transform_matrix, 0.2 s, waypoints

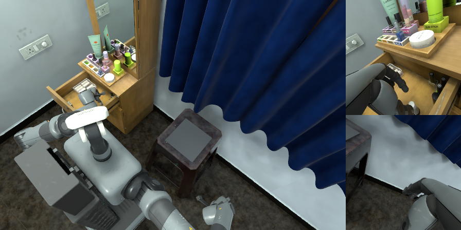R 338 -469 132, 0 0 -100, 97 -25 0, 96, tips 17 -13 122, 29 106 123, 6 107 125, -18 107 121. L 318 496 107, 23 -11 -97, -36 -93 2, 14, tips 17 -25 124, 25 -67 125, 6 -43 75, -13 -40 66. Base. Camera -47 -330 1365, 43 28 -86, 68 -72 11
right matrix: 0.249 0.968 -0.004 0.338 0.968 -0.249 0.004 -0.469 0.003 -0.005 -1.000 0.132; gripper: 0.096; thumb: 0.017 -0.013 0.122; index: 0.029 0.106 0.123; middle: 0.006 0.107 0.125; ring: -0.018 0.107 0.121
left matrix: 0.904 -0.363 0.228 0.318 -0.346 -0.932 -0.111 0.496 0.252 0.022 -0.967 0.107; gripper: 0.014; thumb: 0.017 -0.025 0.124; index: 0.025 -0.067 0.125; middle: 0.006 -0.043 0.075; ring: -0.013 -0.040 0.066
base: 0.000 0.000 0.000

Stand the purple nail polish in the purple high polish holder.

left matrix: 0.905 -0.363 0.223 0.318 -0.346 -0.932 -0.113 0.495 0.249 0.025 -0.968 0.103; gripper: 0.013; thumb: 0.017 -0.026 0.124
